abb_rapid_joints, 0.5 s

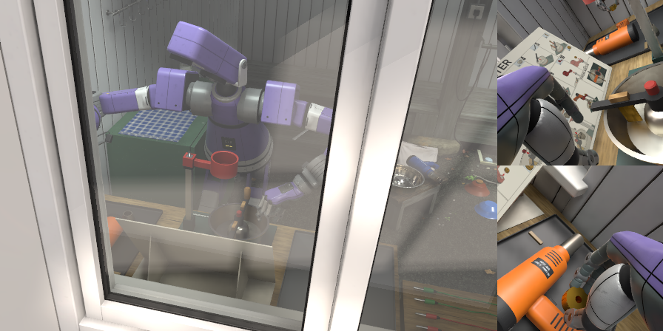R joints 50 77 -14 116 73 -67 15, 483 -345 158, -1 -1 -100, 97 26 -1, 23, tips 16 27 124, 24 65 126, 6 66 125, -10 43 56. L joints 53 85 -29 122 113 -43 -38, 428 225 159, 13 -22 -97, -49 84 -26, 23, tips 15 -20 124, 15 -73 125, 7 -44 74, -10 -40 66. Torso joints 397. Base. Camera 1659 399 1087, -84 -17 -51, -22 97 5
T_ROB_R: MoveAbsJ [50.0,77.4,-13.9,115.9,73.0,-66.6,14.7], vmax, fine, tool0;
T_ROB_R: g_MoveTo 22.9;
T_ROB_R: Set_thumb [15.5,27.3,124.3];
T_ROB_R: Set_index [23.8,64.9,125.5];
T_ROB_R: Set_middle [6.1,65.6,125.2];
T_ROB_R: Set_ring [-10.0,43.0,56.0];
T_ROB_L: MoveAbsJ [53.1,85.0,-28.9,122.3,113.0,-43.4,-38.3], vmax, fine, tool0;
T_ROB_L: g_MoveTo 23.5;
T_ROB_L: Set_thumb [15.2,-19.9,124.2];
T_ROB_L: Set_index [15.3,-73.1,125.4];
T_ROB_L: Set_middle [6.6,-43.7,74.4];
T_ROB_L: Set_ring [-10.0,-40.1,66.2];
Set_torso [396.8];
Set_base [0.0,0.0,0.0];

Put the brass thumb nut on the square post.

T_ROB_R: MoveAbsJ [53.2,76.7,-14.0,118.9,74.8,-70.0,14.6], vmax, fine, tool0;
T_ROB_R: g_MoveTo 8.1;
T_ROB_R: Set_thumb [16.6,45.3,119.2];
T_ROB_R: Set_index [22.4,55.8,123.1];
T_ROB_R: Set_middle [6.3,57.1,122.1];
T_ROB_R: Set_ring [-10.0,43.1,56.0];
T_ROB_L: MoveAbsJ [53.1,85.0,-29.1,122.2,113.0,-43.4,-38.4], vmax, fine, tool0;
T_ROB_L: g_MoveTo 23.7;
T_ROB_L: Set_thumb [15.1,-19.9,124.2];
T_ROB_L: Set_index [15.3,-73.8,125.4];
T_ROB_L: Set_middle [6.6,-43.8,74.5];
T_ROB_L: Set_ring [-10.0,-40.1,66.3];
Set_base [0.0,0.1,0.0];
